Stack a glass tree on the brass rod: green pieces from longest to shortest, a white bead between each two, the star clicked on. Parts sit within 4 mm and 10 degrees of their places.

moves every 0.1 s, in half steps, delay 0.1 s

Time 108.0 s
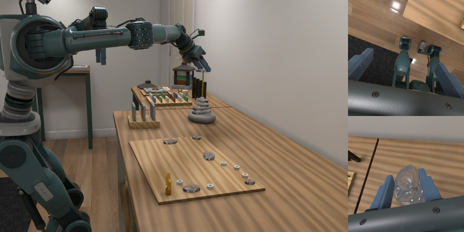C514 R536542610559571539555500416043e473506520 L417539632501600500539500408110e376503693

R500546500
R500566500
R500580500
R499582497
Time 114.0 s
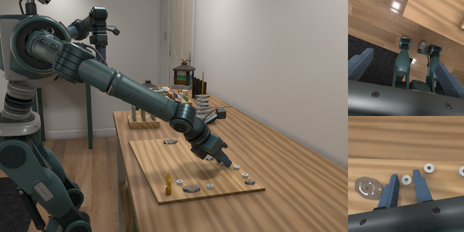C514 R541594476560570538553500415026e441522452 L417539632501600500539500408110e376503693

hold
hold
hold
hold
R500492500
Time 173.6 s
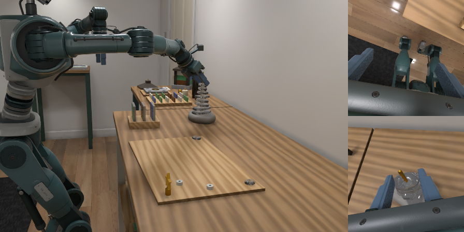C514 R535557610559571539555500417043e474512520 L417539632501600500539500408110e376503693

hold
R500502500502500501510
R500500500502500501509
R500498500500500500500
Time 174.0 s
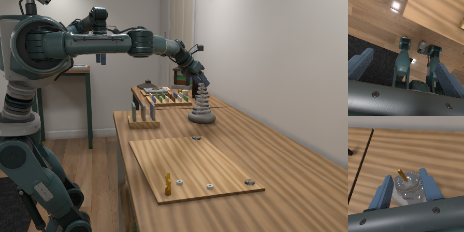C514 R535557610559571539555500417051e474512520 L417539632501600500539500408110e376503693

hold
R498494499
R493486495
R481480482500502500474
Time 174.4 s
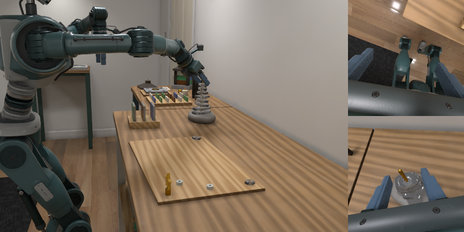C514 R535556610559571539555500417052e474512519 L417539632501600500539500408110e376503693

R467480465500504500500e499478454
R466488439500510500500
R479504412500520500500
R492520391499528502500
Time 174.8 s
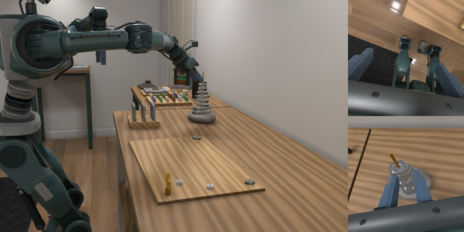C514 R529552600561570536551500414026e474508511 L417539632501600500539500408110e376502693

R498524385499530502500
R501526384499530502500e483504424
R502526382500532500500e479504427
R503524385500532500500e477506433
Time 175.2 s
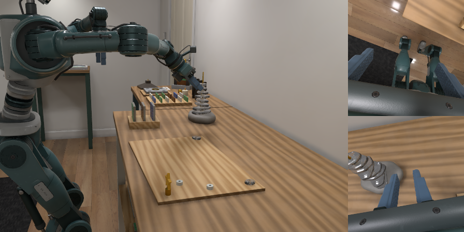C514 R528557576567571522531501405026e471509494 L417539632501600500539500408110e376503693

R501526384497532501500
R501526384497532501500
R501526384500530500500
R501526384500530500500
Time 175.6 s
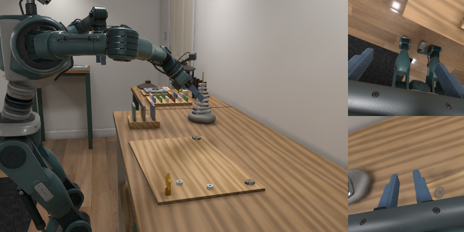C514 R529563551570571505507500400026e465511480 L417539632501600500539500408110e376503693

R499524383500532500500
R499524383500532500500e464506451
R498524385500530500500e464502456
R499526383499532502500
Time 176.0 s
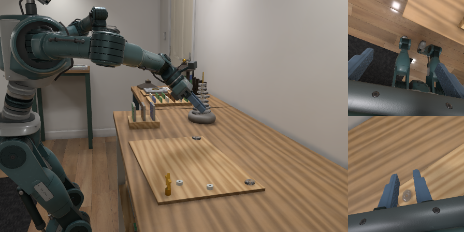C514 R528568525570571489484501401026e458514467 L417539632501600500539500408110e376503693

R498526385497532501500
R499524383498532499500
R496524385500530500500
R496524385500530500500
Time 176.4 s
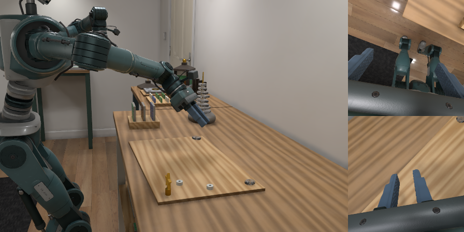C514 R528574500565571473462500408026e449516458 L417539632501600500539500408110e376503693

R496526385500532500500
R498524387500532500500
R496524386500532500500
R495524384498530499500
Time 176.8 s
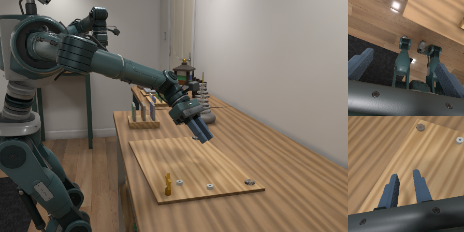C514 R527579476557571459442501419026e442517452 L417539632501600500539500408110e376503693

R495526384498530499500
R495524393500528500500
R497524404500522500500
R496526417500516500500
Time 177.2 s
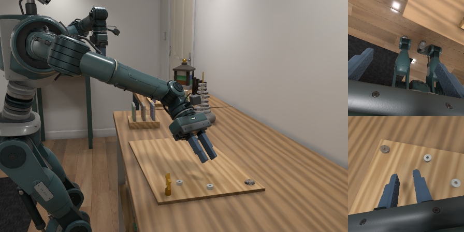C514 R526585452547571448426500433026e438518450 L417539632501600500539500408110e376503693

R497526428500510500500
R499522444
R498516461500502500500
R500510478
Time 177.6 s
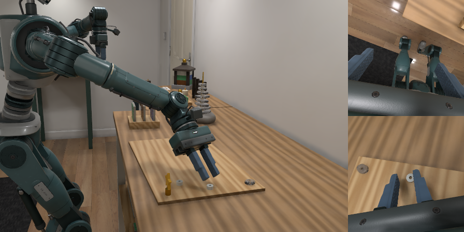C514 R526590438544571445422500438026e437518449 L417539632501600500539500408110e376503693

hold
R500502500
hold
hold
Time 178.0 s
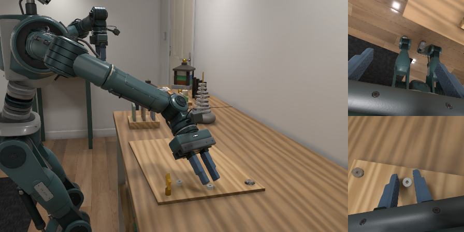C514 R526591436544571445421500438026e437518449 L417539632501600500539500408110e376503693

R500506500
R502512501
R502516501
R499516502
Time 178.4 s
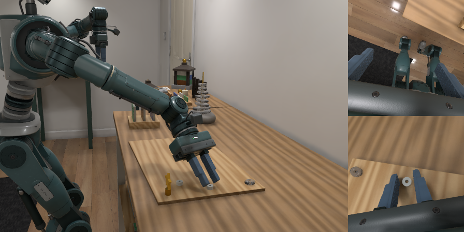C514 R526592436544571445421500438026e437519449 L417539632501600500539500408110e376503693

R500514500
R500508500
R500504500
R500504500499500502500
hold
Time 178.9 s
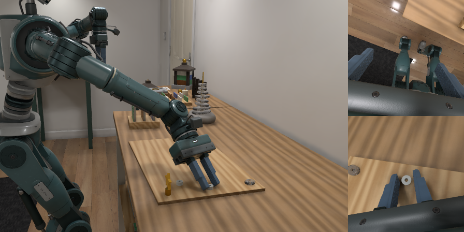C514 R526594436544571445421501438025e438519450 L417539632501600500539500408110e376503693

R500504500500500500475
hold
hold
hold
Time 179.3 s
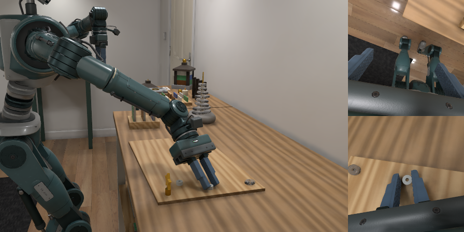C514 R526594436544570445421501438017e438519450 L417539632501600500539500408110e376503693

hold
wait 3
R497494497
R498480499499500502500
R502460512500496500500
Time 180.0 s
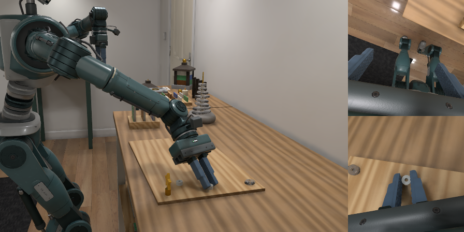C514 R526594436544571444421500438016e438519450 L417539632501600500539500408110e376503693

R504446527500492500500
R504450555500486500500
R506458582500480500500
R508466598500474500500
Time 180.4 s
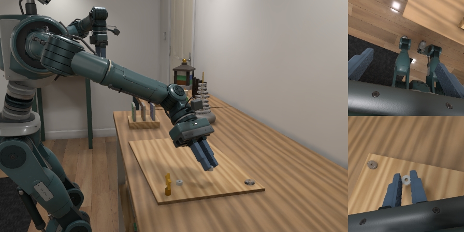C514 R526584445548571448427500432016e435517448 L417539632501600500539500408110e376503693

R510466605500472500500
R508466609500470500500
R508466609500470500500
R509466607500472500500
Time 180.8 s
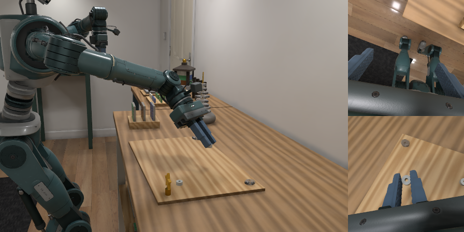C514 R528576467558570459442500418016e436517448 L417539632501600500539500408110e376503693

R508466609502472501500
R508464611502470501500
R507464608500470500500e534492522
R507466608500472500500e536490527
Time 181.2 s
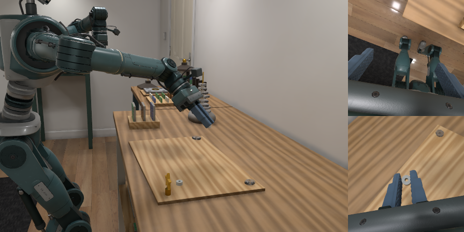C514 R530568490565571473461500408016e441517452 L417539632501600500539500408110e376503693

R507466608500472500500e538492530
R505466607500472500500e537494532
R507466608500472500500e539494537
R507466608502470501500e539492542
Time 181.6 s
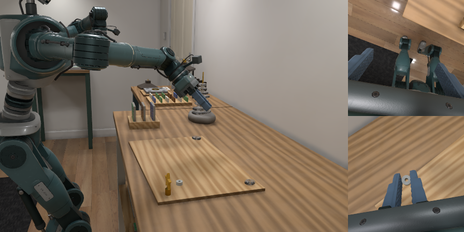C514 R531560517570571488484500401016e452515461 L417539632501600500539500408110e376503693

R507466608502470501500e538490545
R504464609500470500500e540488550
R505464607500472500500e536488549
R505464607501472498500e535484553
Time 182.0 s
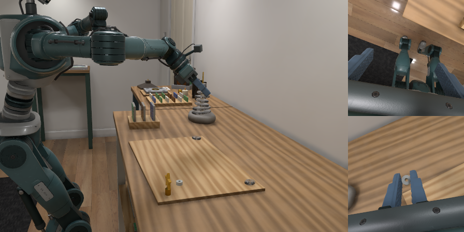C514 R532553537570571502503499400016e458513468 L417539632501600500539500408110e376503693

R504464609501472498500
R504466609500470500500
R502466608502470501500
R504466609502472501500
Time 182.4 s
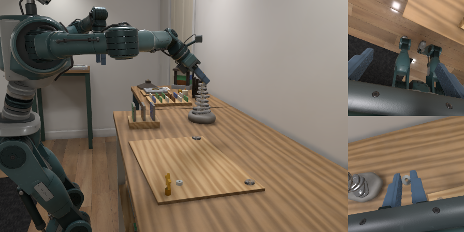C514 R533546560568571517525499403016e466510480 L417539632501600500539500408110e376503693

R503468607500474500500
R504472609501474498500
R503476611501474498500e518486578
R502486608500478500500e514486583
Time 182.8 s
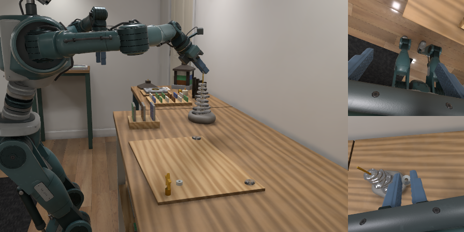C514 R534539584564571530543500410016e471508495 L417539632501600500539500408110e376503693

R503494600500482500500
R504504583502486501500
R504508566503490499500
R502510544
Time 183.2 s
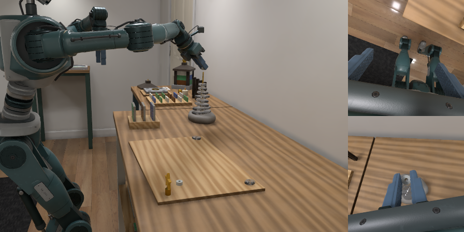C514 R535539604559571538554500416016e473507513 L417539632501600500539500408110e376503693

R500510528
R499506513500500500500
hold
hold
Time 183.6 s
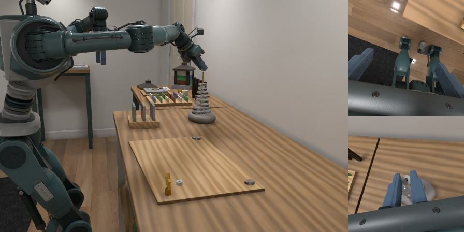C514 R535540609559571539555500417016e473508519 L417539632501600500539500408110e376503693

R502504501
R505506504
R503510503
R500510500
R500512500
